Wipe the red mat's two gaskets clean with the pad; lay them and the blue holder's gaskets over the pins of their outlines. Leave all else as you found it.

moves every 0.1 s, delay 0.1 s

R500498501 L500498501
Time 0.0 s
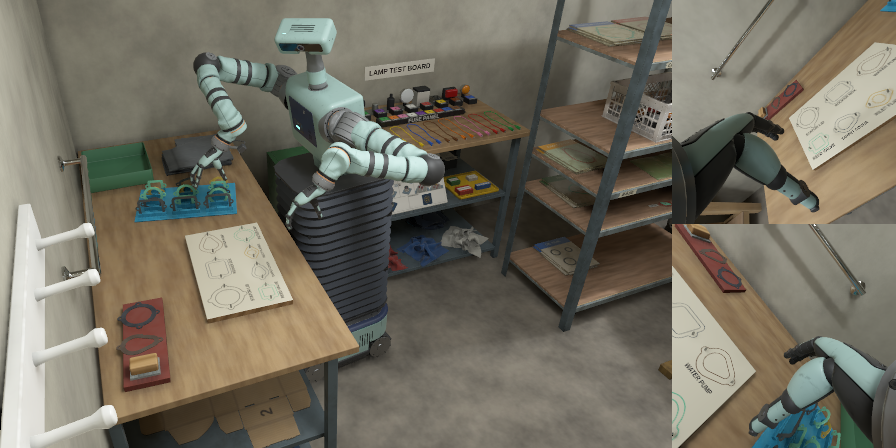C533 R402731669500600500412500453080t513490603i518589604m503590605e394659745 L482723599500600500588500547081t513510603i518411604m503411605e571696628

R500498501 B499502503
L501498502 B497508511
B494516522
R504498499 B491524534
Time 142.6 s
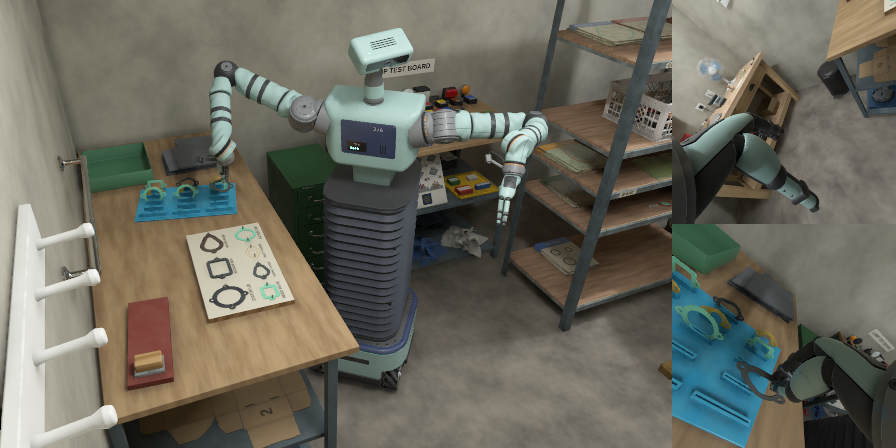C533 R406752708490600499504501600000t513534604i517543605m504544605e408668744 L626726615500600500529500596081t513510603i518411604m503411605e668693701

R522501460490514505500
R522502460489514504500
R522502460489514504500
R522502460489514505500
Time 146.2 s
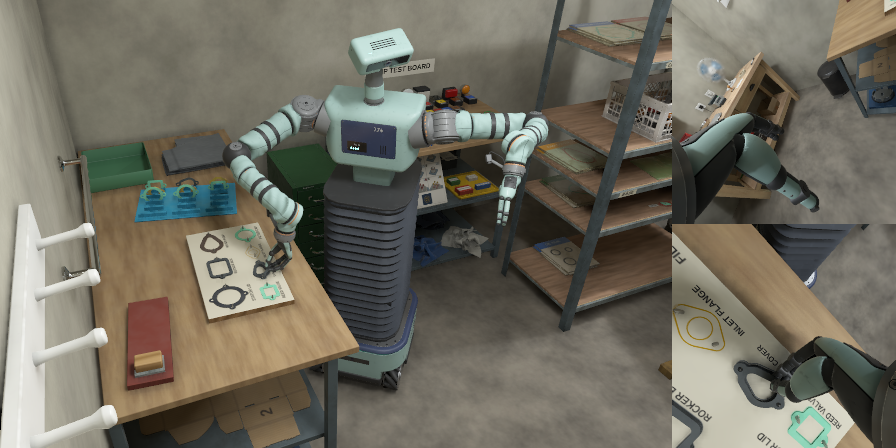C533 R453773611430567475564574521000t513534604i517543605m504544605e425707669 L626726615500600500529500596081t513510603i518411604m503411605e668693701

hold
hold
R499499502
R498499502
hold
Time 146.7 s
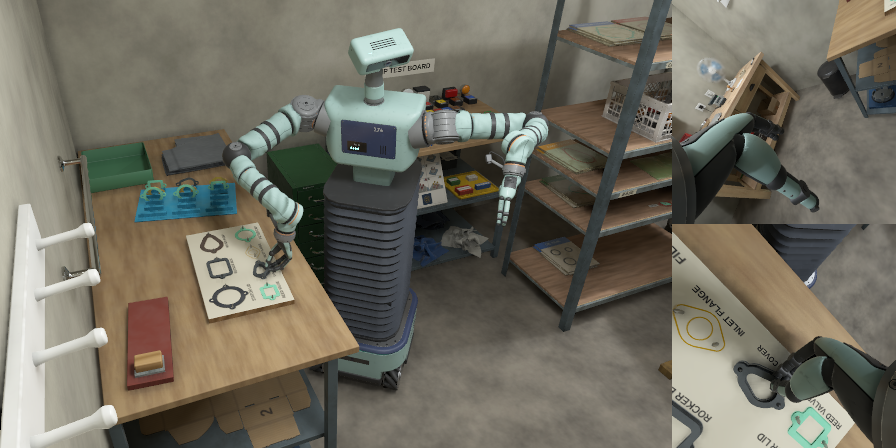C533 R452773611430567475564574521000t513534604i517543605m504544605e425707669 L626726615500600500529500596081t513510603i518411604m503411605e668693701

hold
Rt500497500i500503501m500504500
Rt501497499
Ri499503501
Rt501497498i500503500m501504500
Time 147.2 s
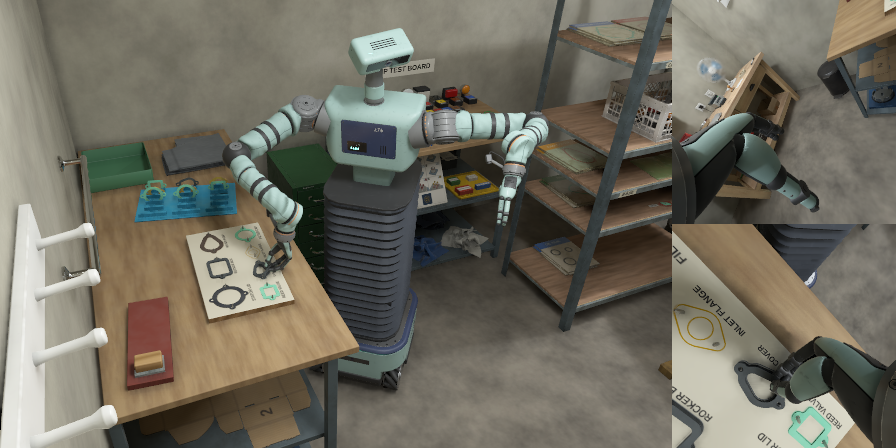C533 R452773611430567475564574521001t513532603i517546606m504545604e425707669 L626726615500600500529500596081t513510603i518411604m503411605e668693701

Rt501495499i500503500m501505501
Rt499496501m501506502
Ri500499500
Rt499500501m500506502
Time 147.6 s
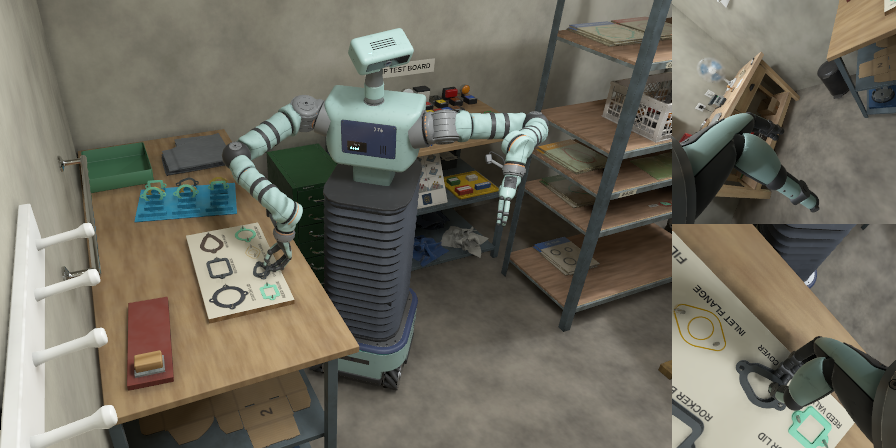C533 R452773611431568475564574521007t513527603i517548606m505546604e425707669 L626726615500600500529500596081t513510603i518411604m503411605e668693701

Rm499506503
Ri500499499
Rt499500500m499505502
Rm499505502
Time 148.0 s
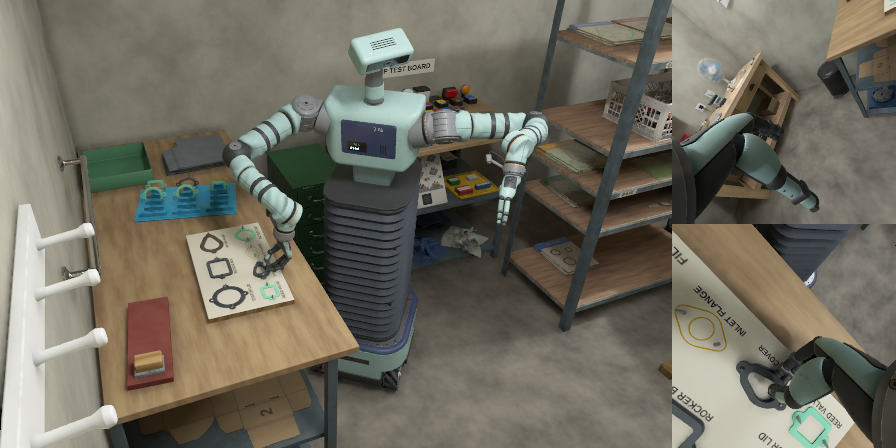C533 R452773612431568475564574521006t513528603i517546605m504546604e425707669 L626726615500600500529500596081t513510603i518411604m503411605e668693701

hold
hold
Rm500505502
Rm501506502
hold
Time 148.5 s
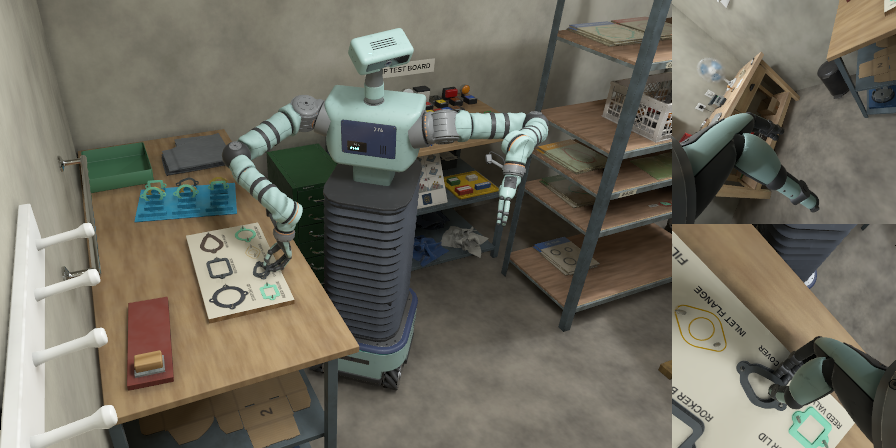C533 R452773611431568475564574521006t512527603i517546605m504546604e425707669 L626726615500600500529500596081t513510603i518411604m503411605e668693701

Rm501506502
Rm501506502
hold
Rt501500501i501505500m499506501
R502498503m498507501
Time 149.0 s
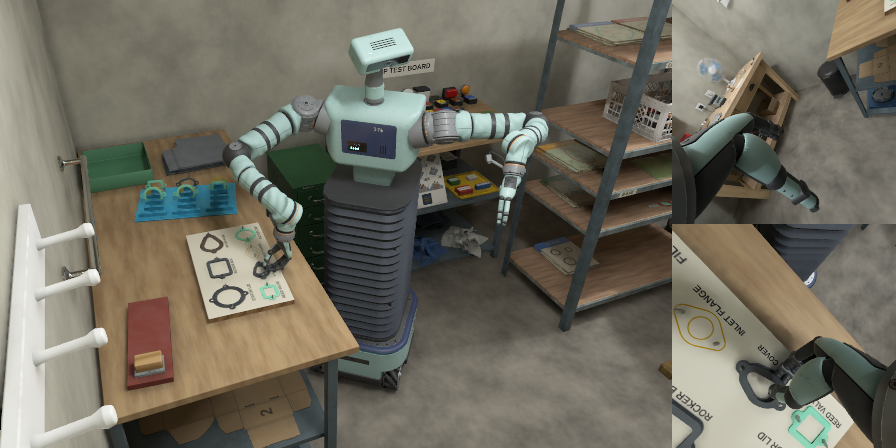C533 R452773611431568475564574521006t512527603i517546605m505546604e425707669 L626726615500600500529500596081t513510603i518411604m503411605e668693701

R506496504m498508501
R511489505m499508502
R512482508
R498475516502496499500m500500501
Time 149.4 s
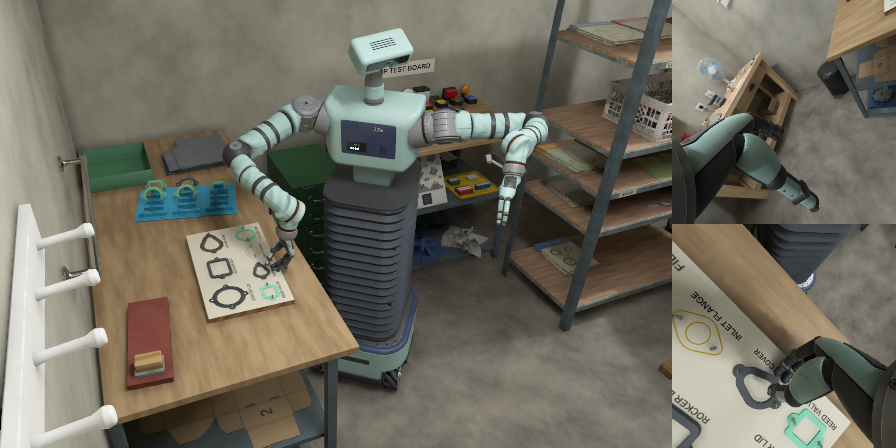C533 R456770613431568475564574521012t513527604i518551605m503554605e425705668 L626726615500600500529500596081t513510603i518411604m503411605e668693701

R480472527505493498500m500498499
R469478535508490496500m500497499
R465486538509487495500
R464492539510486495500
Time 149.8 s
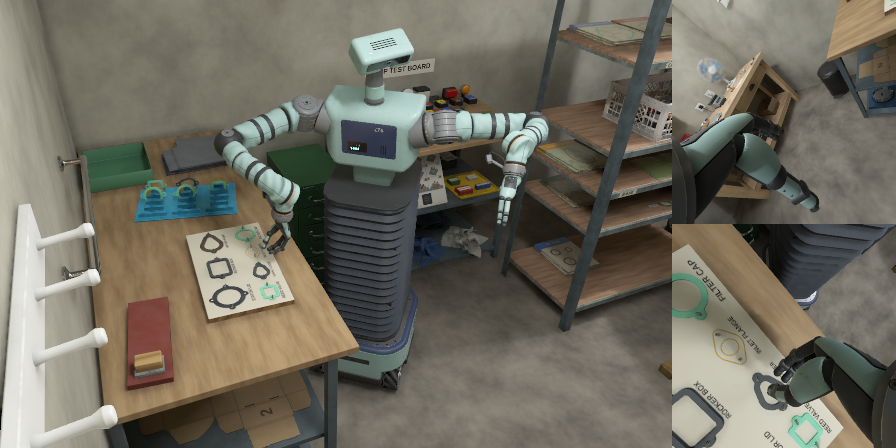C533 R448760625437572472564569535012t513527604i518551605m503553605e413696681 L626726615500600500529500596081t513510603i518411604m503411605e668693701

R464495540511487495500
R464495540511487494500
R464495540511486494500
R464495539510486495500
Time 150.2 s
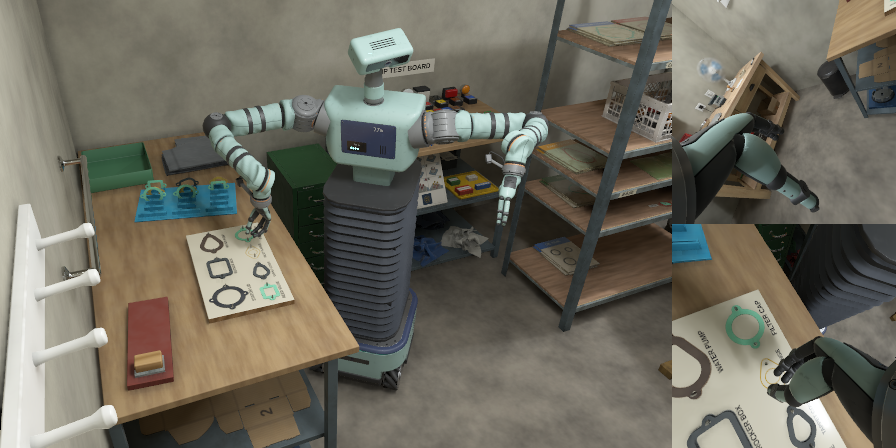C533 R435759640448581472560558555011t513527604i518551605m503552605e406692695 L626726615500600500529500596081t513510603i518411604m503411605e668693701

R464496540510486495500
R465496540511486495500
R464495539511486495500
R464495539510486495500
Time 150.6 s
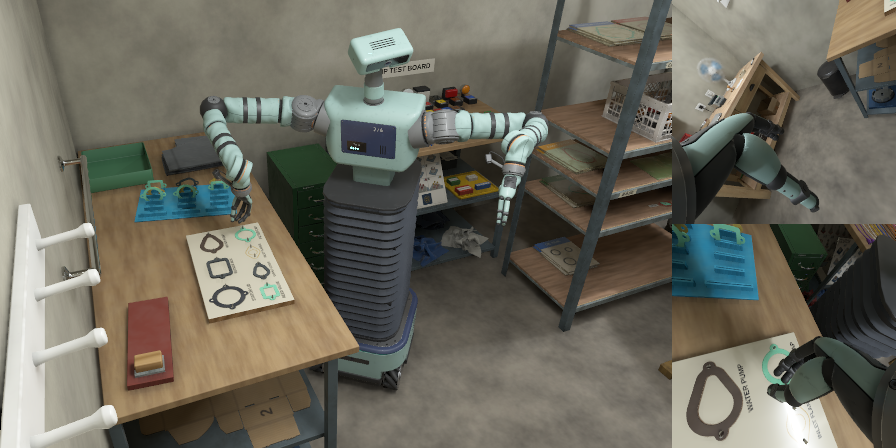C533 R419757659463589475549542577011t513527604i518551605m503552605e402682715 L626726615500600500529500596081t513510603i518411604m503411605e668693701

R465496539510487495500
R465496539510487495500
R465495539510486495500
R465495539510486495500
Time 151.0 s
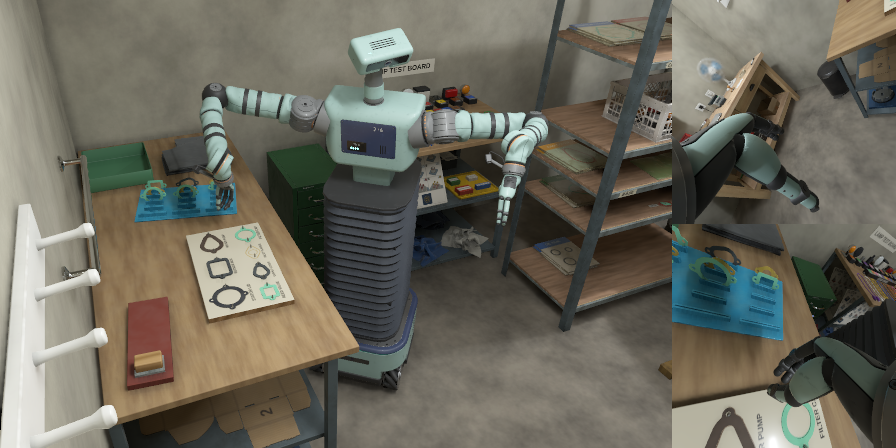C533 R406756675474594481536528589011t513527604i518551605m503552605e402678725 L626726615500600500529500596081t513510603i518411604m503411605e668693701

R465496538511486495500
R465496538511486496500
R465495538510486496500
R465495538510486495500
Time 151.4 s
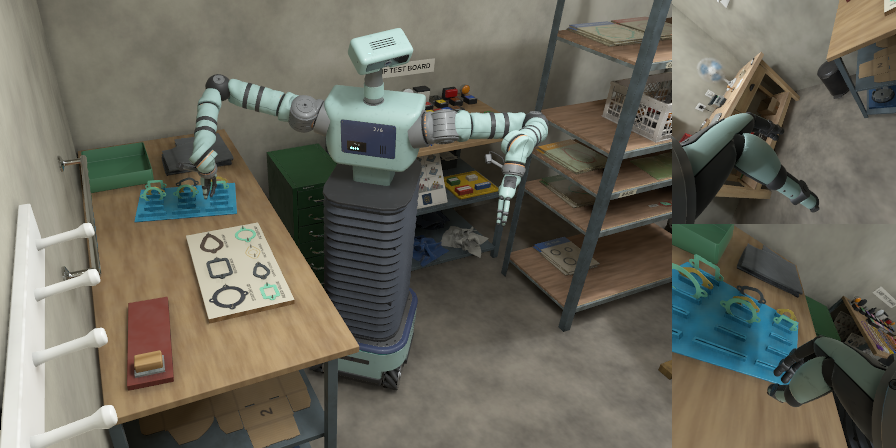C533 R391755692485598491518512598011t513527604i518551605m503552605e404674734 L626726615500600500529500596081t513510603i518411604m503411605e668693701

R465496538510486496500
R466498537510486496500
R467499536509487496500
R471503533508489497500
